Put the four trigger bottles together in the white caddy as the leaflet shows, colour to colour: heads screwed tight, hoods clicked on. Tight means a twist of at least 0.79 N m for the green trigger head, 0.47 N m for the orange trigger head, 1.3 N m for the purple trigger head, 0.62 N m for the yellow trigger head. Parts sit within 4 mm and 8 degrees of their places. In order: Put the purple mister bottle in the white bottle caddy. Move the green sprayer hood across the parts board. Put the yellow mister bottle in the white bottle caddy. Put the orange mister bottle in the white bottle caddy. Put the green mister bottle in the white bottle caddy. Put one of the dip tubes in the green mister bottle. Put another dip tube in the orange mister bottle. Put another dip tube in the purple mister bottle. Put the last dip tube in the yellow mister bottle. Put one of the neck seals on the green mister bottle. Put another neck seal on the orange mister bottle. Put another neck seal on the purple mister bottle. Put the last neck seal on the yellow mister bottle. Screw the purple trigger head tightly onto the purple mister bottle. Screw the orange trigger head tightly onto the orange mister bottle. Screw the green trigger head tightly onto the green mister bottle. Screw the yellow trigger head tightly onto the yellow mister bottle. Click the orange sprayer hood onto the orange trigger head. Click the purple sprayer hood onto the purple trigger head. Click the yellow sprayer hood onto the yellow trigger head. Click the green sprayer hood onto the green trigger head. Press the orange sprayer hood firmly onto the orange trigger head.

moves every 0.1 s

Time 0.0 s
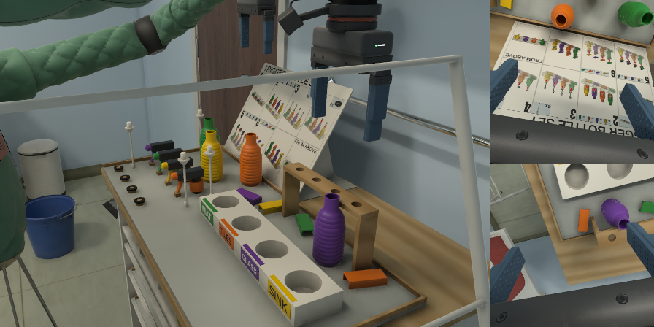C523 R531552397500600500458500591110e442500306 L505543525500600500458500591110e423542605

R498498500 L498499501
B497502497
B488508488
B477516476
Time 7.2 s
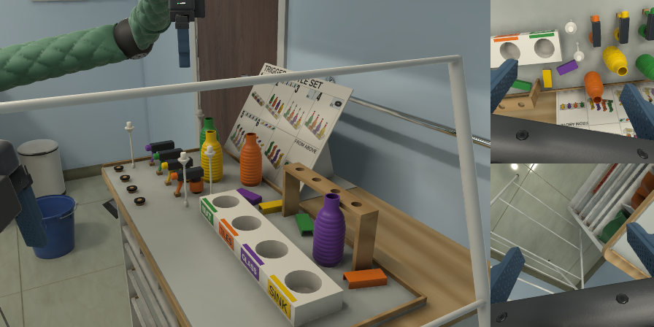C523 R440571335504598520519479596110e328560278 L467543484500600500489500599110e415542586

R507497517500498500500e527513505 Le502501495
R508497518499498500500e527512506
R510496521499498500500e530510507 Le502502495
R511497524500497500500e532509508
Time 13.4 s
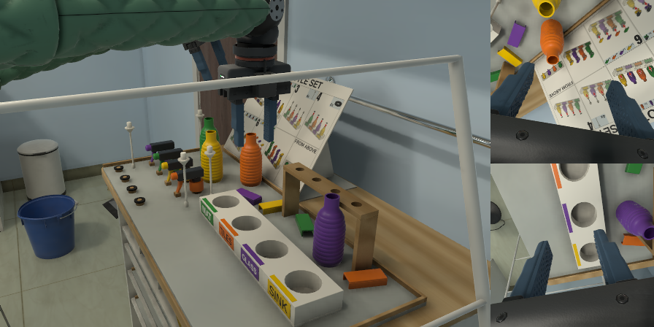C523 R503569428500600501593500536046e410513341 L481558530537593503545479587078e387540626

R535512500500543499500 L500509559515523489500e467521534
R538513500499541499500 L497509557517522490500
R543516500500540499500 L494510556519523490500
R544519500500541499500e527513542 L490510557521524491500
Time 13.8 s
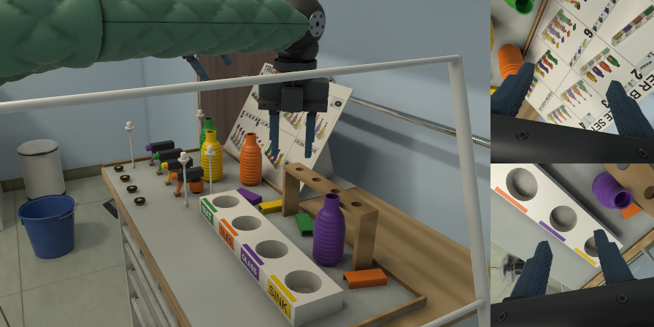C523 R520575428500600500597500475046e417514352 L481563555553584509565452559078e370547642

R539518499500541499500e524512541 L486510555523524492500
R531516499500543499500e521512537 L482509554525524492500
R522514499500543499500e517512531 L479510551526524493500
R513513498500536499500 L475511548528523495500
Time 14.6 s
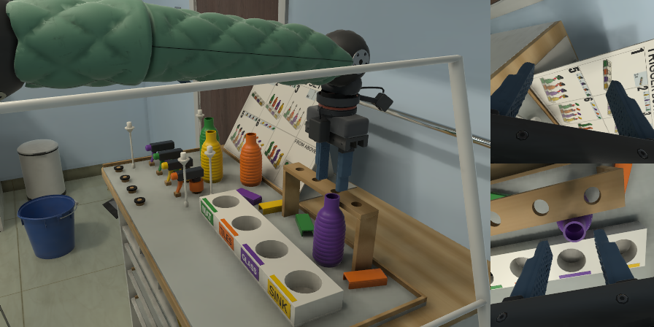C523 R536588428500600500545500411046e425518365 L463574596577561521564433462078e324558664

L465518529530520499500
R498499499 L463520526531519500500
L462521522531519500500
L461522518531519501500
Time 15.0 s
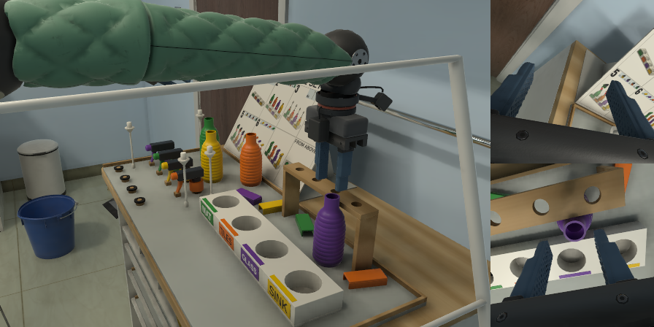C523 R535588428500600500545500411046e425518365 L448583608584550522546459421078e298563667

L459523515532518501500
L465520510528515501500
L473515506521512501500
L482510503513508501500
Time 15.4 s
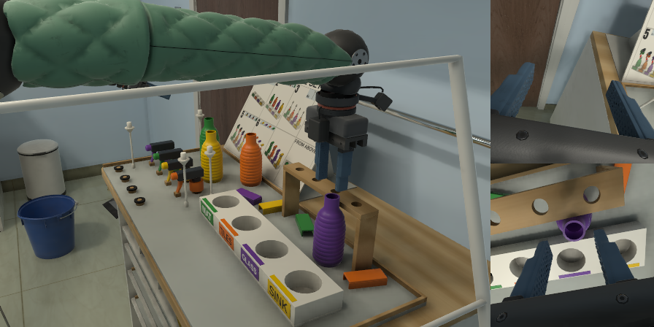C523 R535588427500600500545500411046e425518365 L434592613588541521525495403078e277565666

L492503501506503500500
hold
L500498498
hold
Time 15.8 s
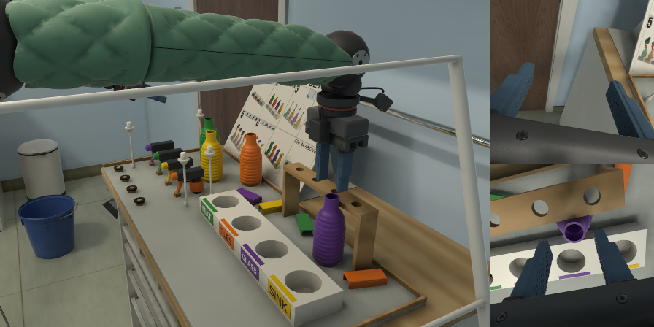C523 R536588428500600500545500411046e425519365 L432593614589540521523500403078e274565666

hold
hold
R499498497 L498496498
R499498496
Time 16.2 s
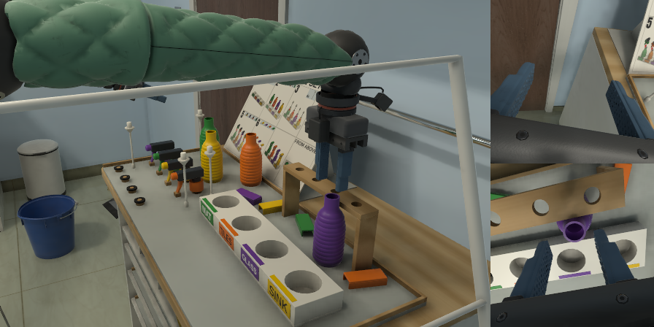C523 R535588427500600500545500411046e425518365 L432593614589540521523500403078e274565666

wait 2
L499498499
hold
R499505499
R499516498500501500500
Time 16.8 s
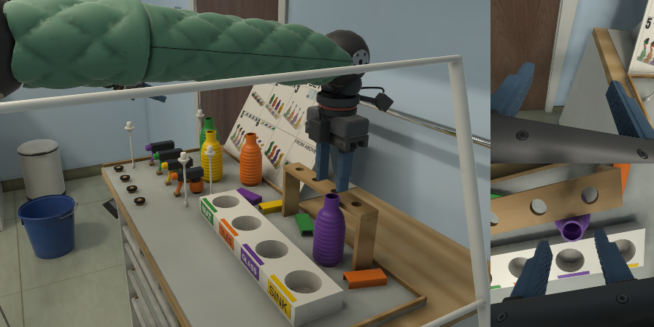C523 R535588427500600500545500411046e425519365 L432593613589540521523500403078e274565666

R499524498
R499523498
R499516499
R499506499
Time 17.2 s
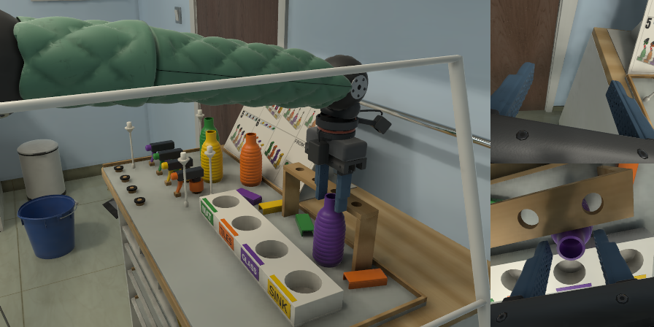C523 R536598427500600500544500410046e426523364 L432593613589540521523500403078e274565666

hold
hold
hold
hold
hold
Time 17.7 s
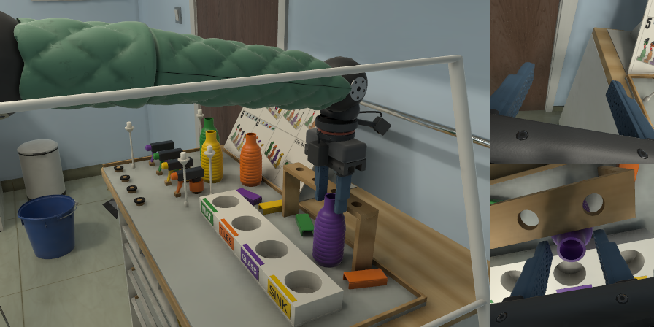C523 R536598427500600500545500410046e426523364 L432593613589540521523500403078e274565666

R500500499
hold
hold
R499499499500500500460
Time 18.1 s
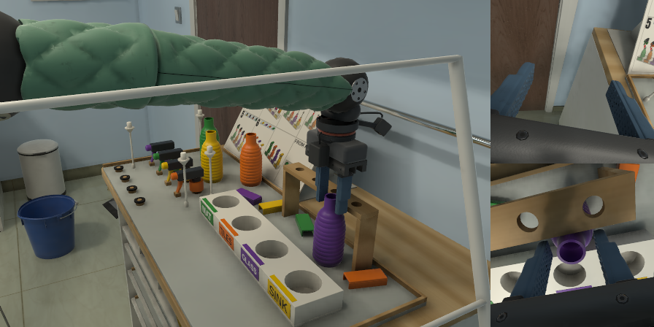C523 R536599427500600500545500410046e426523364 L432593613589540521523500403078e274565666

R499499499500500500460
R499499499501500500460
R499498499501500500469
hold
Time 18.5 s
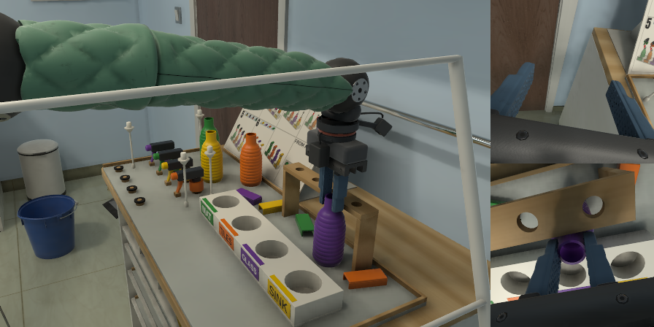C523 R536599427500600500545500410025e426524364 L432593613589540521523500403078e274565666

R493496496
R484492492
R481480490500500500500e493489491
R484466493e494484498
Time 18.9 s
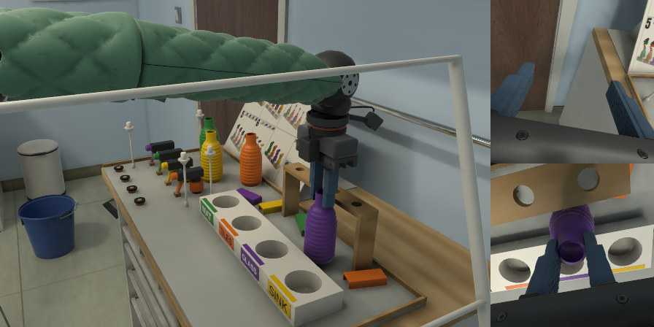C523 R531593424500600500545500411025e423520359 L432593613589540521523500403078e274565666

R481460495
R472462495
R461473493
R452487491
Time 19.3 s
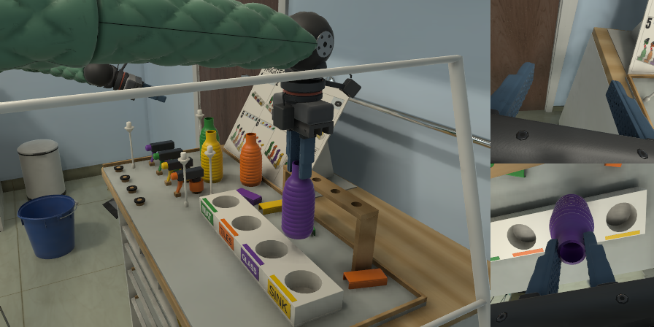C523 R518581423501600500545500410025e415511351 L432593614589540521523500403078e274565666

R459504492e486496479 L499497498
R476515495499500501500
R491516499499500501500
hold
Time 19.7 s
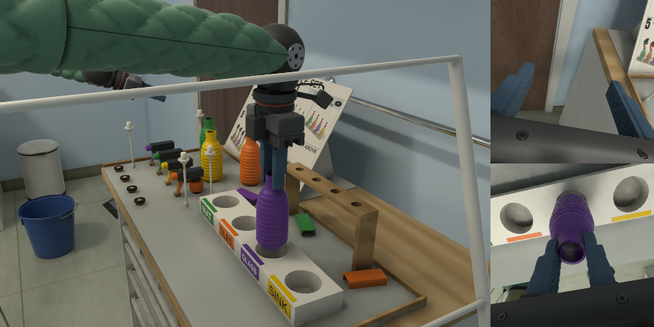C523 R509586422500600499545499411025e411510344 L432593613589540521523500403078e274565666

R499501499
hold
hold
hold
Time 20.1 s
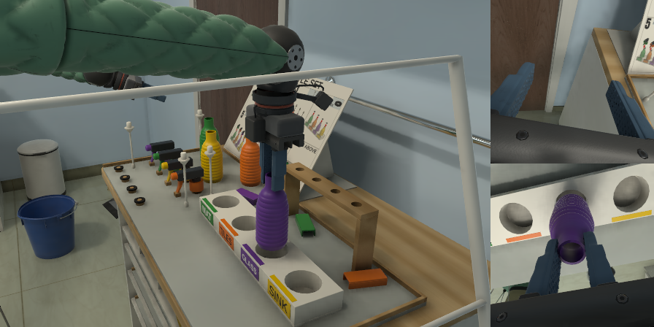C523 R509585421500600499545499410025e410510343 L432593613589540521523500403078e274565666

R499508499
R500517498
R500522498
R499520498
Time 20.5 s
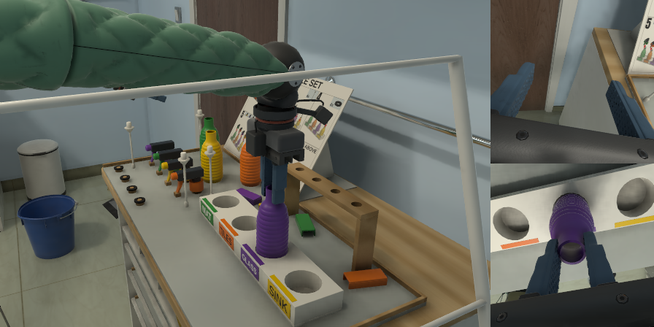C523 R509593421500600499545499410025e411513343 L432593613589540521523500403078e274565666

R498516499501500499500
R498510499
R499504499
R499501499
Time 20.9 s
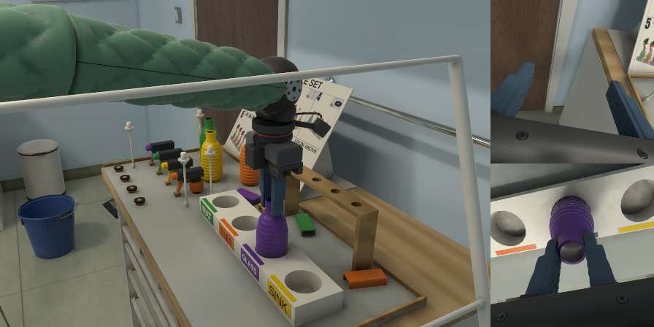C523 R509597421501600500545500410025e412516342 L432593613589540521523500403078e274565666

hold
hold
R499499499500500500519
hold
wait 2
